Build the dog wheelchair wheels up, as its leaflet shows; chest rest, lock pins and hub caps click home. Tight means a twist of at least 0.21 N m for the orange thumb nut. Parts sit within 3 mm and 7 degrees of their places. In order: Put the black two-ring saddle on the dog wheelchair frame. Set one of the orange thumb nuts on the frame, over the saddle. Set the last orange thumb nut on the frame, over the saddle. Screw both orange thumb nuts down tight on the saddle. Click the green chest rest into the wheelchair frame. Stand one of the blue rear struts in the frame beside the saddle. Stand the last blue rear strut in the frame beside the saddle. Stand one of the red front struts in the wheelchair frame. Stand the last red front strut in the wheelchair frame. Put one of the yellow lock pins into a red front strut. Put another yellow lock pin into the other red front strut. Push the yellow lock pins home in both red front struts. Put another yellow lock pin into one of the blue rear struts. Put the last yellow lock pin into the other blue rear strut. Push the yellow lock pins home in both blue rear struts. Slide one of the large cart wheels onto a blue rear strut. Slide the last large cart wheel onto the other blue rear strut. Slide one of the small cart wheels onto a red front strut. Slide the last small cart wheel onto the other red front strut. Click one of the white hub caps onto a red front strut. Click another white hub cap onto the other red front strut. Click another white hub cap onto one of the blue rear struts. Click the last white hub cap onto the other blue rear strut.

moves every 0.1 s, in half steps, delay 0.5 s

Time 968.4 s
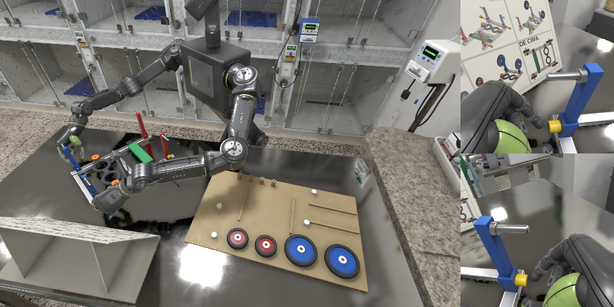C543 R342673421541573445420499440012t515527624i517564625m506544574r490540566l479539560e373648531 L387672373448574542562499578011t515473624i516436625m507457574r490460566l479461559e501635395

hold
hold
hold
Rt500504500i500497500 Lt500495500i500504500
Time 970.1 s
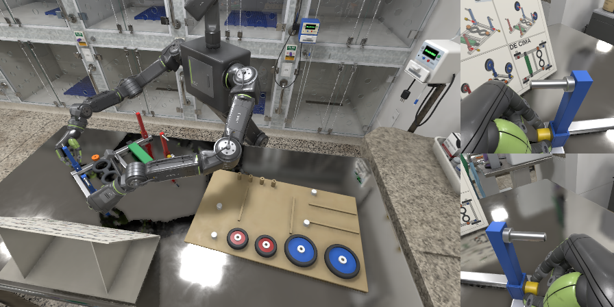C543 R343673417540573445420499440003t515534624i516560625m506544573r490540565l479539558e374648529 L383672375448574542562499578003t515467624i516442625m507456572r490460564l479461558e498635396

Rm500500497l500500498 Lm500500497r500499497l500500498
Rm500500497r500501497l500501498
Lm500500497l500499498
Rm500500497l500501499
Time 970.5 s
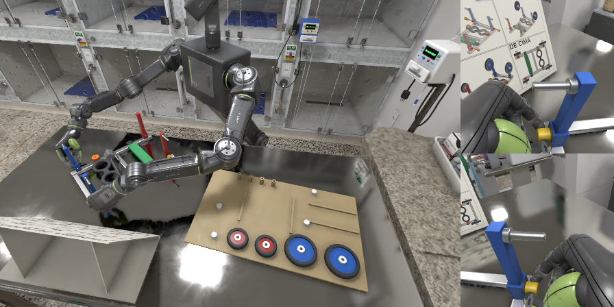C543 R343673417540573445420499440002t515534624i516559625m506544569r490540561l480539555e374648529 L383672375448574542562499578002t515467624i517442625m507456568r490460560l479460554e498635396

Lm500499498r500499499l500499499
Rm500501498r500501499l500501499
hold
Lr499499499
Rr499501499
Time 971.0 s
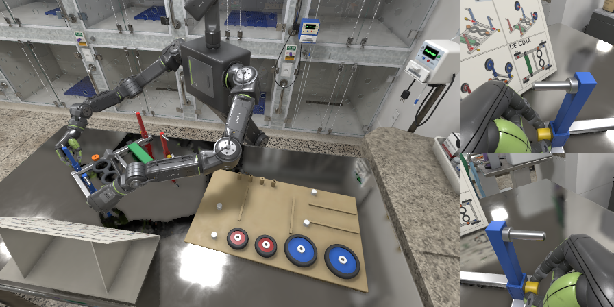C543 R343673417540573445420499440002t515534624i516559625m506544565r490541557l479540552e374648529 L383672375448574542562499579002t515467624i517442625m507456564r490459557l478459552e498635396

L504498502
R501496503 L504498500
R500496504
hold
R500498504 L505496498
hold
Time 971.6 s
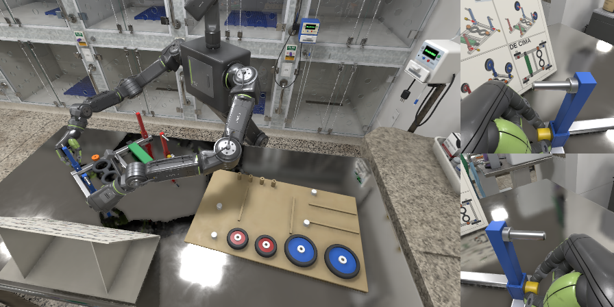C543 R343673417540573445420499440003t515534624i516559625m507545563r490542556l478541551e374648529 L383672375448574542562499578003t515467624i517442625m507455563r490458556l478459551e498635396

R497498505
L505496498
hold
hold
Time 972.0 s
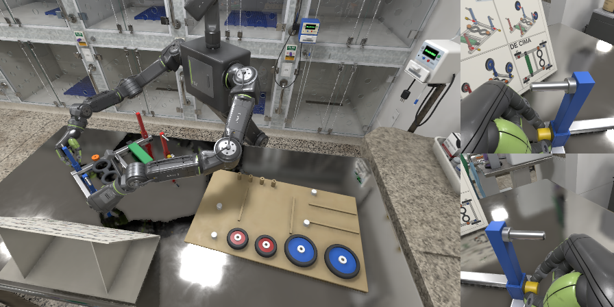C543 R343673417541573445420499440003t515534624i516559625m507545563r489542556l478541551e374648529 L384672375448574542562499578003t515467624i517442625m507455563r490458556l478459551e498635396

R500496504t500508498i501492498 Lt501491498i500507498
R501496503t500501500i500500501 L504496500t499500500i500501500
R501496503500500500500t500498500i500502500 Lt500502500i500498500
Rt500496500i500504499 Lt500504500i500496500
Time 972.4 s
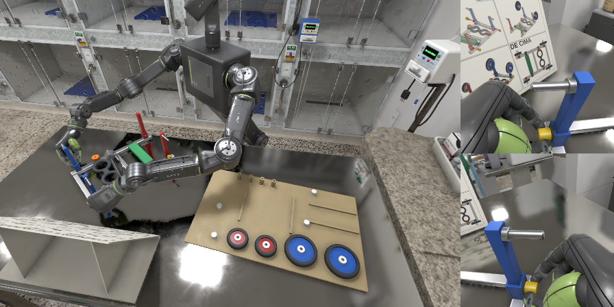C543 R343673417541573445420499440003t515534624i516559625m507545563r489542556l478541551e374648529 L384672375448574542562499578003t516467624i517442625m507455563r490458556l478459551e498635396

R500494504t500490500i499510499m500500502r500499502l500499502 L504496500t500510500i500489500m500500502r500501502l500500502
R498486508t500488500i499512500m500497504r501497503l500499504 L504494500t500511500i499487500m500500504r501503503l500501504
R494466517502500501500t500492500i500508500m500500505r500499506l500499503 L504490500t500507500i499491500m500500506r500501506l500501503
R488444523504500502500i500503500m500500506r500500504l501499505 L507488499m500500506r500500504l501502503
R486416527504500505500m500500506r500500503l501499504 L510488498m499500505r500501503l501501504
R488396528506500505500m500500505r500500502l501499504e473446509 L510488498m499501505r500500502l501501504
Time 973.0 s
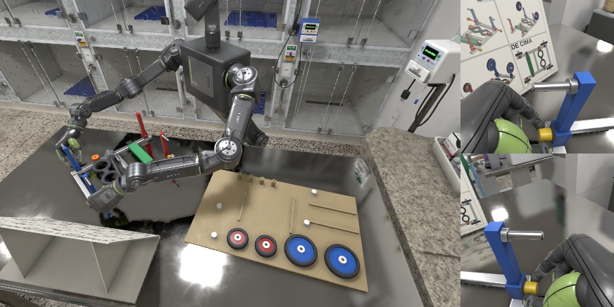C543 R343672418541573445420499440011t515529624i515565625m507545563r490542556l478541552e373648529 L384672374448574542562499579012t515473625i516436625m507455563r490458557l478459552e499635395

R494382526508500506500m500500503r500500502 L514484498499500497500m500501503r500500502l500500502
R502378519509500505500m500500502r500500502 L521478499496500494500r500500502l500500501
R514376507509500505500r500500502 L527476505491498491500r500500502l500500501
R526376498508500506500r500500502 L532474512490498488500
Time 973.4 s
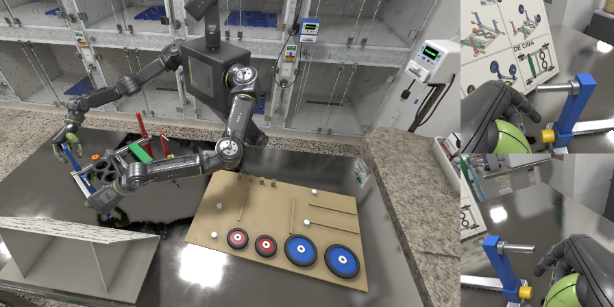C543 R341664421540574446420499440023t515521624i515573625m507544570r490541562l478540557e370643532 L385671374448574542562499579023t515480625i516427625m507455570r490460562l478461556e500635395

R540382487508500506500 L536476518491500487500e522474489
R550388476508500506500 L536478523489500486500e519474489
R562398466508500506500 L535480524489498486500e520480492
R571410458509500505500 L534482526491500487500e519482494
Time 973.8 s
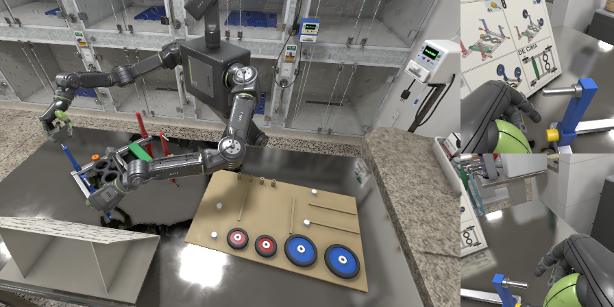C543 R339638426536579450420499440023t515521624i515573625m507544574r490540565l479539559e365629531 L388667373450577540562499579023t515480625i516427625m506457574r490460565l478461559e503632393

R581430447511500505500 L533482528491500487500
R592448439508500506500 L532482530489500486500
R593482435508500506500 L532486530491500487500
R590510438508500506500e540478435 L528486528492500489500
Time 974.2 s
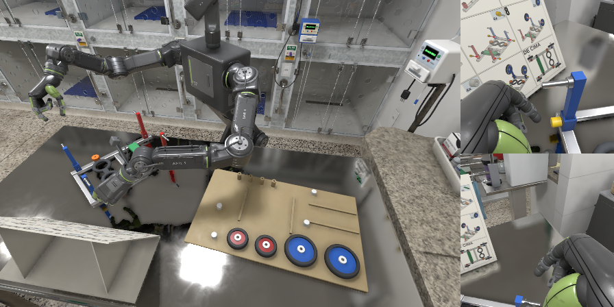C543 R350611421532584456420499440023t515521624i515573625m507544574r490540566l479539560e365614520 L397663377458585532560499580023t515480625i516427625m506457574r490460566l478461560e509627391

R577546445508502506500e533504454 L521490520494500490500
R564572454508502506500 L512492515495500493500
R545594469508500506500 L503496511497500496500
R528594481506500505500 L500496504
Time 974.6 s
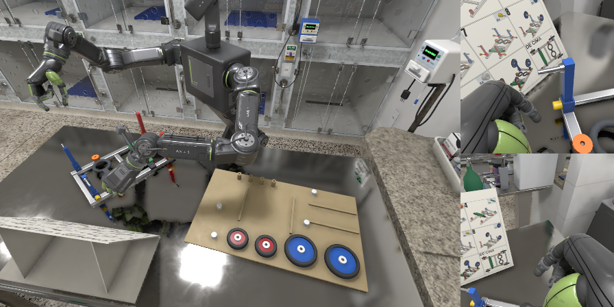C543 R366600410529587461420499440023t515521624i515573625m507544574r490540566l479539560e373603504 L404660382466590526560499580023t515480625i516427625m506457574r490460566l478461560e513623390

R515576492
R508548497502500501500
R504522502
hold
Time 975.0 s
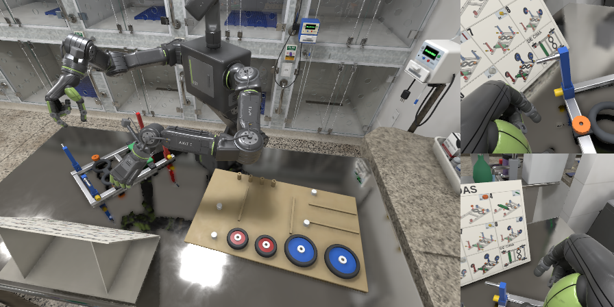C543 R383616397523592468419500441023t515521624i515573625m507544574r490540566l479539560e379607495 L408658386471593522559499580023t515480625i516427625m506457574r490460566l478461560e514622390

R500498504
hold
hold
hold
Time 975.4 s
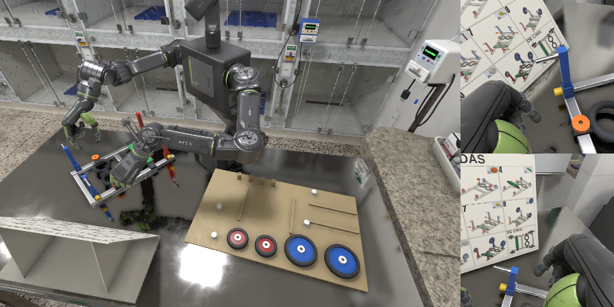C543 R385628396522593470419500441023t515521624i515573625m507544574r490540566l479539560e379614495 L408658386472593522560499580023t515480625i516427625m506457574r490460566l478461560e514622390

R498498504 L500498504
R497498505 L497498505
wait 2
L501498503
hold
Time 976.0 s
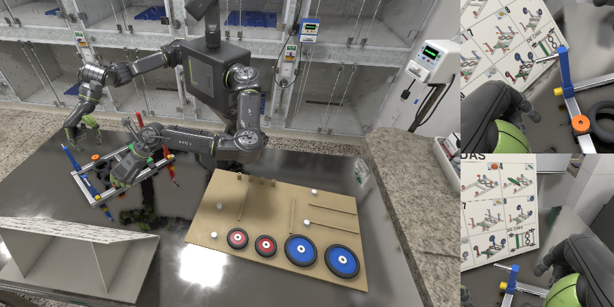C543 R385628396522593470419500441023t515521624i515573625m507544574r490540566l479539560e379614495 L408658386472593522560499580023t515480625i516427625m506457574r490460566l478461560e514622390

Lt500501500i500498500m500500501
Lt499508501i501490502m499499512
Lt499519501i504479501m498486535
Lt500527499i506477500m499463546
Lt501524497i506480497m501443534
Li504488497m502454514
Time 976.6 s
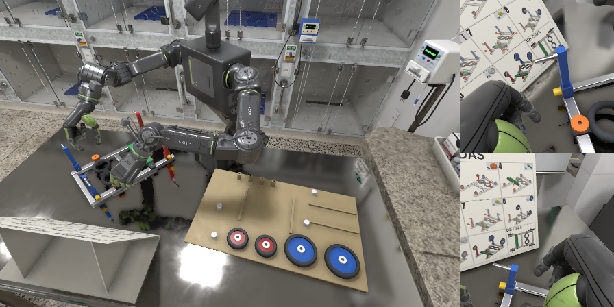C543 R385628396522593470419500441023t515521624i515573625m507544574r490540566l479539560e379614495 L408659386472593522560499580023t515480625i516427625m506457574r490460566l478461560e513622390

Lm501474502
hold
hold
hold
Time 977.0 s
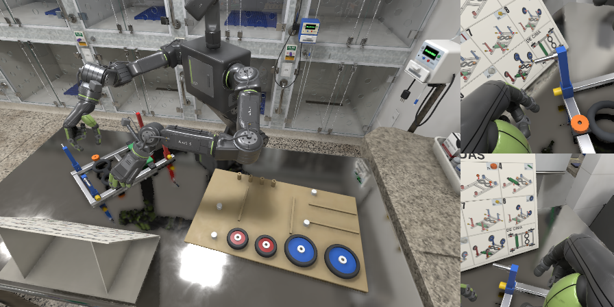C543 R385628396522593470419500441023t515521624i515573625m507544574r490540566l479539560e379614495 L408659386472593522560499580081t515507624i521400626m505420624r490460566l478461560e513622390

Rt500499501i500502501m500500501
Rt500492502i501510502m499501512
Rt500481502i503520502m498513534
Rt500473499i507525499m497541546
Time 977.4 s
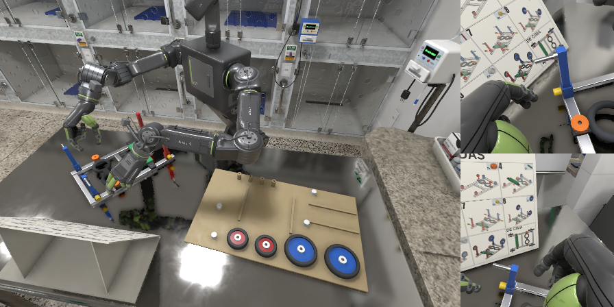C543 R385628396522593470419500441023t515521624i515573625m507543574r490540566l479539560e379614495 L408659386472593522560499580096t516512623i523394624m506394626r490460566l478461560e513622390

Rt500477497i506520497m500559535
Rt500486497i505511497m502543514
Rm502524501
hold
hold
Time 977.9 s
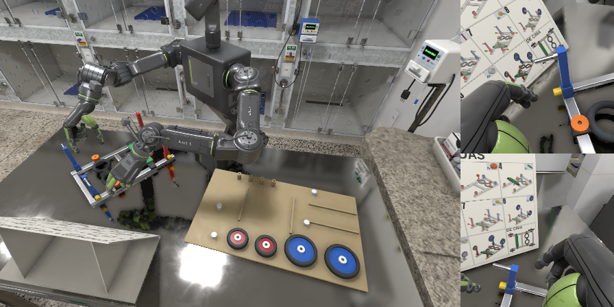C543 R385628396522593470419500441072t515497625i520598626m504570619r490540566l479539560e379614495 L408659386472593522560499580096t516513623i523394624m506394626r490460566l478461560e513622390

hold
B500501501
B501507508
B501516518
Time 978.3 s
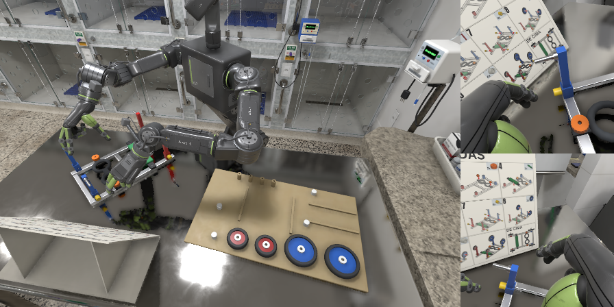C543 R385628396522593470419500441096t515488623i523603625m506605625r490540566l479539560e379614495 L408659386472593522560499580096t516513623i523394624m506394626r490460566l478461560e513622390

R506498496501500503500 B502525529
B502534538
B502542547
B502548554
R503496504 B503552559
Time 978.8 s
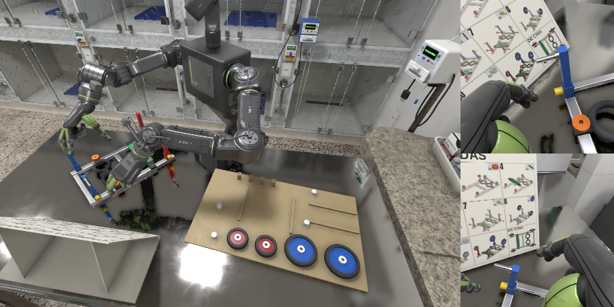C543 R389628392523592470421500439096t515488623i523603625m506606625r490540566l479539560e382614490 L412658383471593521558499582096t516513623i523394624m506394626r490460566l478461560e519622388

B503556563
B502558566
B501559567
B502558566
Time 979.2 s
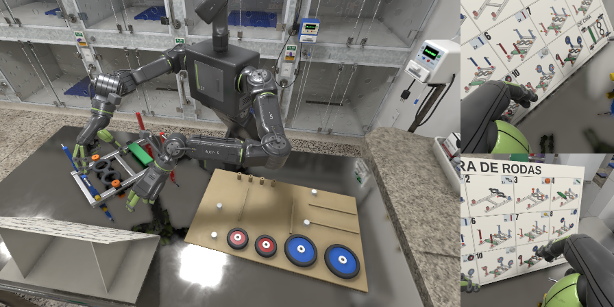C543 R420628366526593474430499428096t515488623i523603625m506606625r490540566l479539560e398614462 L444659360468593517545499589096t516513623i523394624m506394626r490460566l478461560e548622381

B502556564
B502552559
B502547553
B502540546
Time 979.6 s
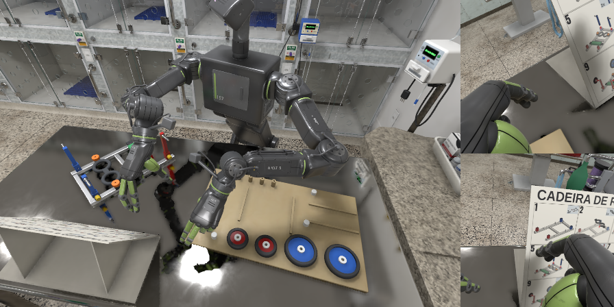C543 R461628341530593479443500418096t515488623i523603625m506606625r490540566l479539560e428614428 L486659339466593512530499596096t516513623i523394624m506394626r490460566l478461560e591622378

B502532537
B502524527
B501515517
hold
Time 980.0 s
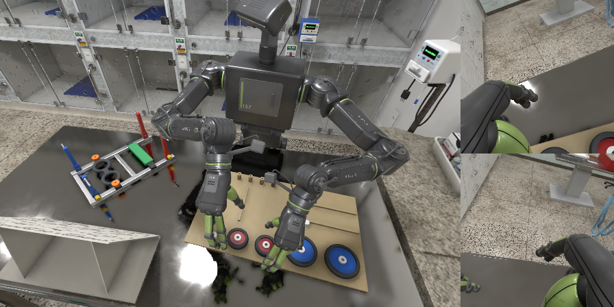C543 R518628321533593486462499408096t515488623i523603625m506606625r490540566l479539560e460614403 L542659324464593504509499600096t516513623i523394624m506394626r490460566l478461560e630622383

hold
hold
hold
hold
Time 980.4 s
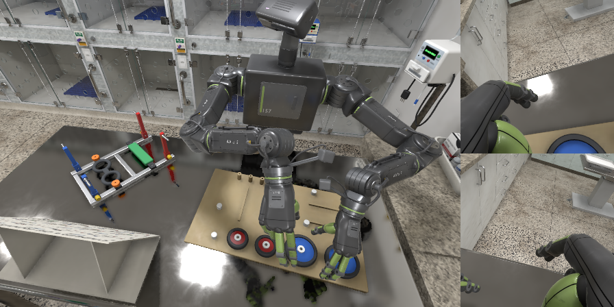C543 R541628316535593488470499405096t515488623i523603625m506606625r490540566l479539560e477614393 L565659322464593501501499600096t516513623i523394624m506394626r490460566l478461560e648622387

hold
hold
hold
hold
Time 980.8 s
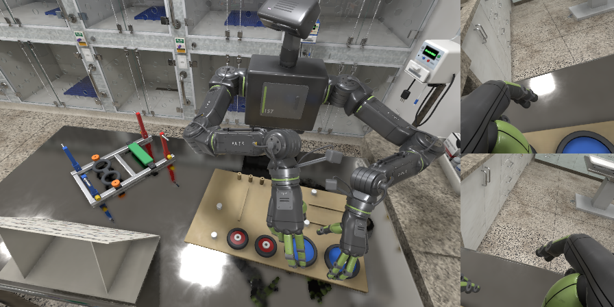C543 R540628316535593488470499405096t515488623i523603625m506606625r490540566l479539560e478614393 L565658322464593501500499600096t516513623i523394624m506394626r490460566l478461560e648622388

hold
hold
hold
R493496510502500505500 L516496504500500491500
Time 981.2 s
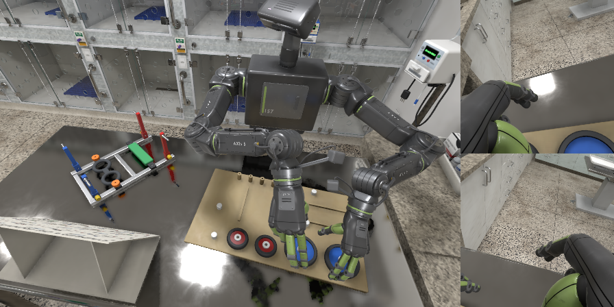C543 R542628316535593488470499405096t515488623i523603625m506606625r490540566l479539560e478614392 L566659322464593501500499600096t516513623i523394624m506394626r490460566l478461560e649622388

R486494520503500511500 L530494506500498478500
R476492530505502516500 L549498509498498463500
R469494538505502521500 L560506510498498456500
R474496534506502519500 L552510508499498462500
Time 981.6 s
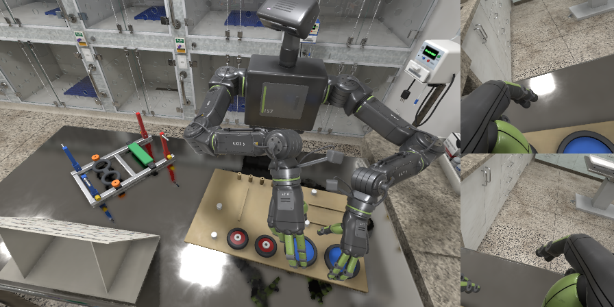C543 R542628316535593488470499405096t515488623i523603625m506606625r490540566l479539560e478614392 L566659322464593501500499600096t516513623i523394624m506394626r490460566l478461560e649622388

R482498522504500513500 L533512506501498471500
R490498511504500506500 L516508504501500485500
hold
hold
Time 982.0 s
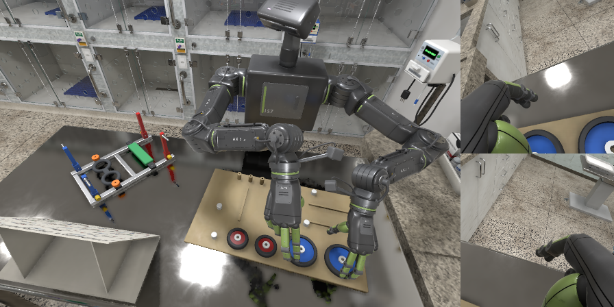C543 R537627322524597491469499405096t515488623i523603625m506606625r490540566l479539560e476611393 L577659323487599500498500600096t516513623i523394624m506394626r490460566l478461560e650618388

hold
hold
hold
R498498504
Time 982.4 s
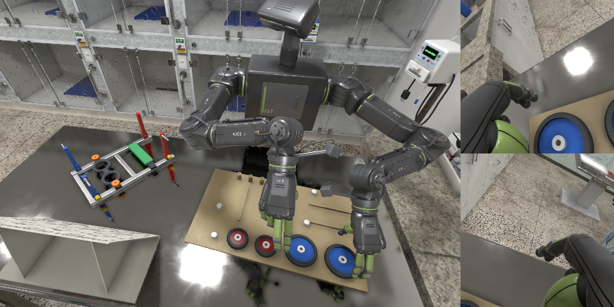C543 R534627324518598494469500405096t515488623i523603625m506606625r490540566l479539560e475610393 L583662323500600500498500600096t516513623i523394624m506394626r490460566l478461560e649617387

R500498504
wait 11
L499512502
L501526503
L500538504
L500542504e499514502
L499538502
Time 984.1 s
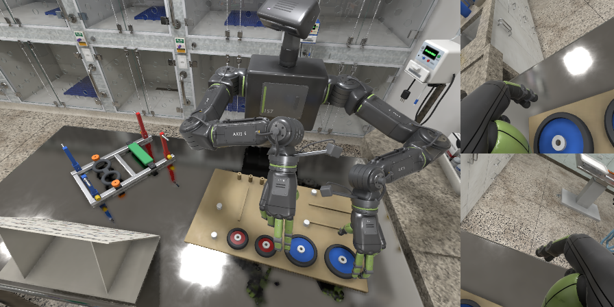C543 R534627325518598494469500405096t515488623i523603625m506606625r490540566l479539560e476610393 L583662323500600500498500600096t516513623i523394624m506394626r490460566l478461560e649617387

L499530502498498499500
L498520504
L498514504
hold
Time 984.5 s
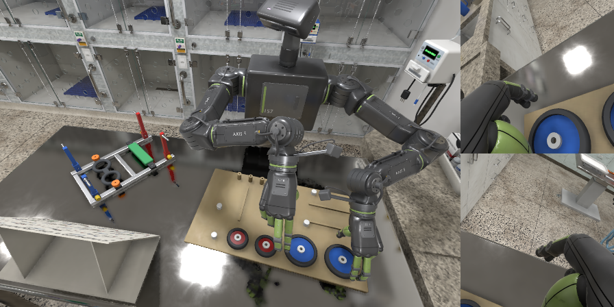C543 R534627325518598494469500405096t515488623i523603625m506606625r490540566l479539560e476610393 L583670324500600500498500600096t516513623i523394624m506394626r490460566l478461560e649620388

hold
hold
hold
hold
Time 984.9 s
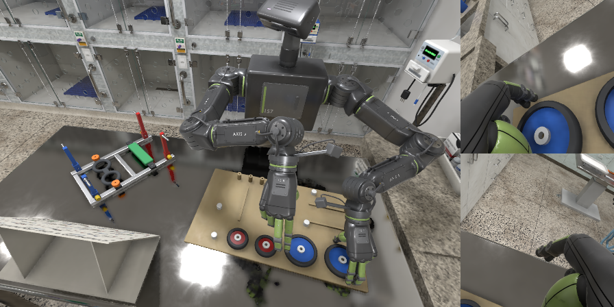C543 R534627325518598494469500405096t515488623i523603625m506606625r490540566l479539560e476610393 L583675324501600500497500600096t516513623i523394624m506394626r490460566l478461560e649623388

L499498502499502502500t499489502i500508502m500504500
Li500510502
Lt500496501m500504500
Li500501501m500504500
L499496502m500504500
Lt500491502i500504501m500501500
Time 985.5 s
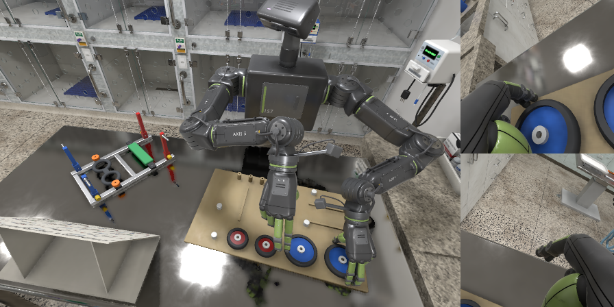C543 R534627325518598494469500405096t515488623i523603625m506606625r490540566l479539560e476610393 L583675323500600499498501600096t515511623i523396624m506395626r490460566l478461560e649623388

Lt500483503i500510501m500504500r500499498l501500498
Lt500475504i499514502m500509501r500500497
Lt501473503i499514502m500511500r500500497l501500497
Lr500500497
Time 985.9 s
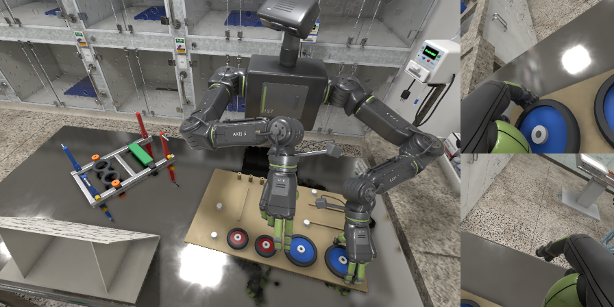C543 R534627325518598494469500405096t515488623i523603625m506606625r490540566l479539560e476610393 L583675323500600499498501600096t515511623i524397625m506399625r490460566l478461560e650623388

Lr500500497l501500497
L500498500r500500497
hold
Lr500499497l500500498
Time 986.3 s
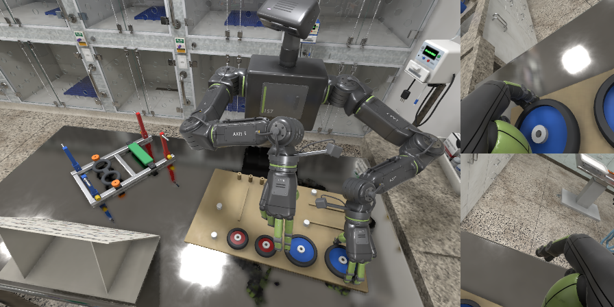C543 R534627325518598494469500405096t515488623i523603625m506606625r490540566l479539560e476610393 L583675324500600500498500600093t515508624i524399625m506399625r490460562l479461557e650623388

hold
hold
Lr500499499l500499499
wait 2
Lt500474503r499499499l500499499
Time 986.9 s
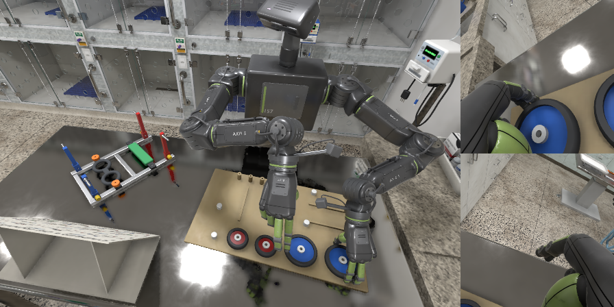C543 R534627325518598494469500405096t515488623i523603625m506606625r490540566l479539560e476610393 L583675324500600500498500600093t515508624i524400625m506400625r490460558l479461553e650623388

R499500502 L500496500
R507506504499500502500 L500490500
R517514506500500504500 L500480500501498503500
R530530511502500505500 L499468493504498513500
R540546514503500508500 L499458484507496526500
R545558514503500511500 L498452470510494537500
R545564514503500511500 L495458462515492546500
R540568514502502510500e538522497 L492462453517490551500
